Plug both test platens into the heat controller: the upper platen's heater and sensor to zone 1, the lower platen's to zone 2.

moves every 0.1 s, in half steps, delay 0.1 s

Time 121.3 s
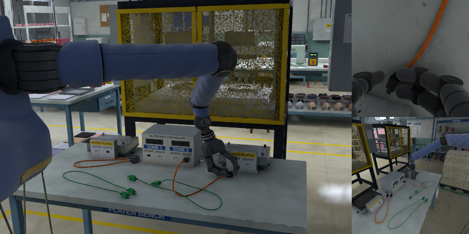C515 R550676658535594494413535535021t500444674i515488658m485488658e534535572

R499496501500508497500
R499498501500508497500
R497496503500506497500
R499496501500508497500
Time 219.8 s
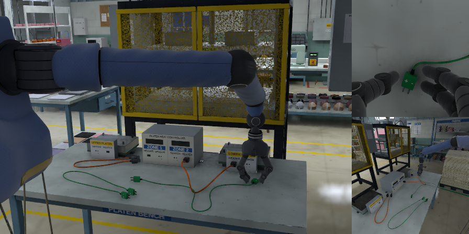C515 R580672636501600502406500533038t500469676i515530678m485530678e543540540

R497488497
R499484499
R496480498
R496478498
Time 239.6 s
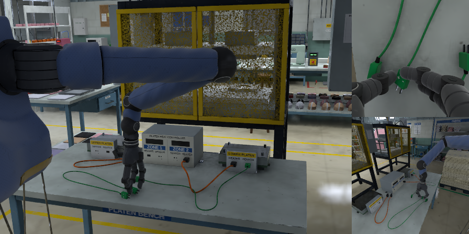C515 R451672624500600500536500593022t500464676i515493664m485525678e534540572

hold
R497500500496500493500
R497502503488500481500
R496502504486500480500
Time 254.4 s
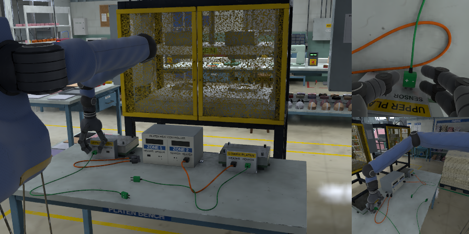C515 R390663719500599511402498518035t500470677i515528678m485528678e464530644

R499502499
hold
hold
Rt500517498i500490500m500487498
Rt500519497i500490501m500484496
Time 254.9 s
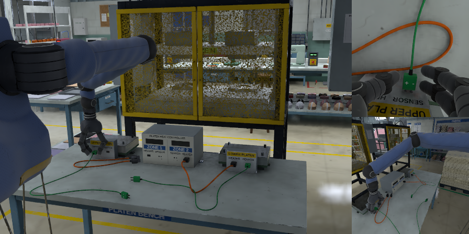C515 R390665718500599511402498518035t500470677i515528678m485528678e464531645

Rt500519496i500489500m500484496
Rt500520494i500488499m500483494
Rt500520493i500489498m500482493
Ri500486497
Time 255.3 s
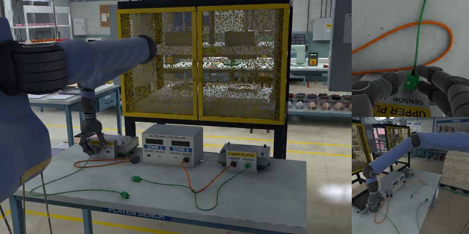C515 R390665719500599511402498518015t500482676i515517679m485522677e464531645

Ri500486496
hold
hold
R499496501
R498496504
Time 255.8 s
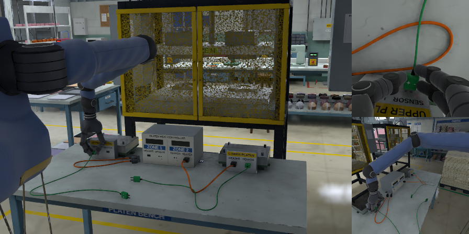C515 R390665718500599511402498519014t500483677i515516680m485522677e464531645

R500496508
R500498511
R501498513
R502498517
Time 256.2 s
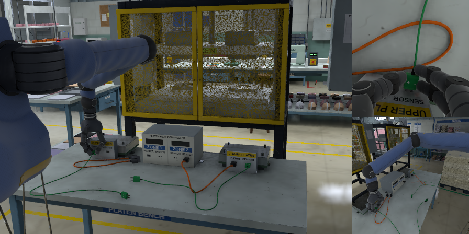C515 R390665719500599510402498518014t500482677i515516680m485522677e464531645

R502498520
R504498521
R504498521
hold
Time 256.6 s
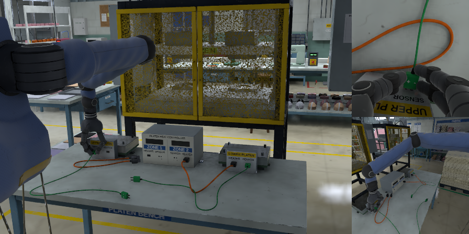C515 R391664720500600510402498518014t500482677i515516680m485521677e463532645

R502500514
hold
hold
R504498513504498499500
R504496513504494499500
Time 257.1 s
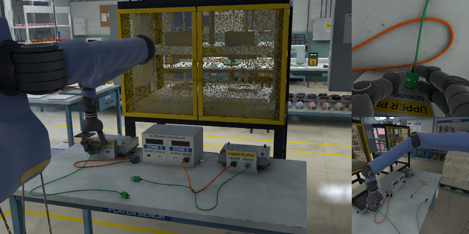C515 R391664720500600509402498518014t500482677i515516680m485521677e463532645

R504496513
R502496511
hold
hold
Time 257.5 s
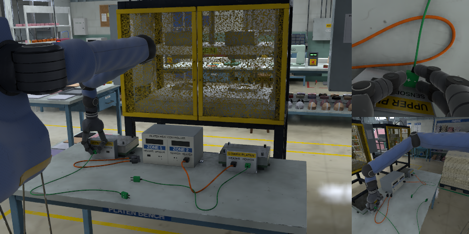C515 R391664721499599510401498515014t500482677i515516680m485521677e464531645

R499498501501500499500
R497498497500500500500
R497498497
hold
hold
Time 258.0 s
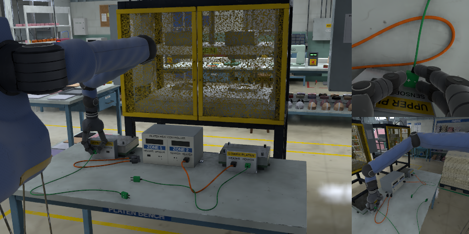C515 R391664721499599510401497516013t500482677i515516680m485521677e464531645

R496498496
hold
hold
Rt500491499i500510498m500504502
R497498497t500485498i500516497m500509502
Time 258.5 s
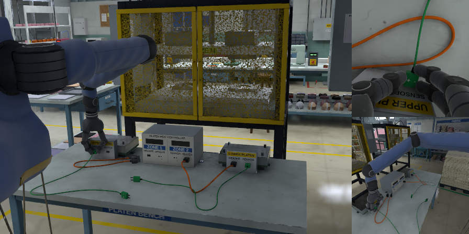C515 R391664721499599510401497516013t500482677i515516680m485520677e464531645

Rt500484498i500518497m500511502
Rt500491500i500510500
Rt500499501i500501501m500502500
Rt500503501m500499500
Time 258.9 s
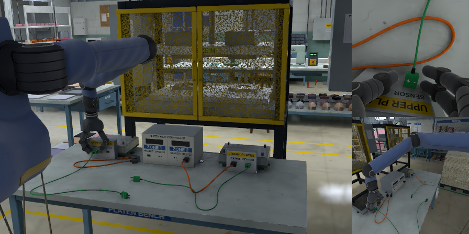C515 R391664721499599510401497515041t500467676i515531677m485530679e464531645

hold
R497494497i500498500
R495474491m500499500
R492450480e509466495
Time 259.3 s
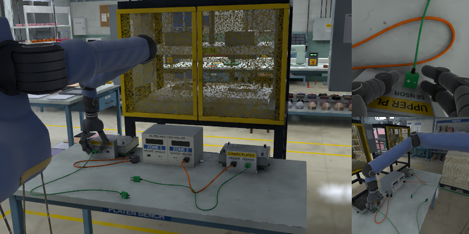C515 R391664721499599510401498515036t500470677i515529678m485529678e464531645

R484432454500502500500
R482428434499506499500
R495442433497524500500
R514464445493544501500
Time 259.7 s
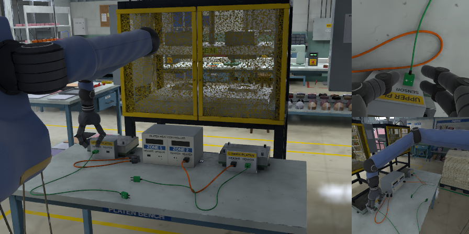C515 R389652713500599511402498517036t500470677i515528678m485528678e469522642

R529486464491556503500
R535498476491558503500e519516491
R536502483493556501500e520512489
R536500483493556501500e517498489
